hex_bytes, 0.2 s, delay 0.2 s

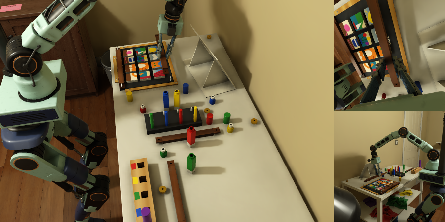R -49 837 1136, -24 97 -4, 96 24 14, 24. Base. Camera 1730, -3 73 68, 100 4 0

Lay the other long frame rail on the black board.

807804817800800800EB9800800800
